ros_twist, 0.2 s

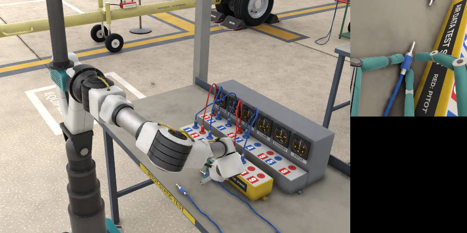R 429 -332 16, 24 69 -69, 93 5 37, 24, tips 0 -16 198, 17 10 199, -16 11 199. Base. Camera -408 -1311 1020, 49 72 -49, 83 -56 1

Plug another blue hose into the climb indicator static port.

twist: {linear: {x: -0.059, y: 0.010, z: 0.003}, angular: {x: 0.05, y: -0.01, z: 0.94}}
gripper: {position: 0.029}
thumb: {thumb_x: 0.000, thumb_y: -0.006, thumb_z: 0.004}
index: {index_x: 0.000, index_y: 0.000, index_z: 0.000}
middle: {middle_x: 0.000, middle_y: 0.000, middle_z: 0.000}
cmd_vel: {linear: {x: 0.000, y: 0.000}, angular: {z: 0.00}}
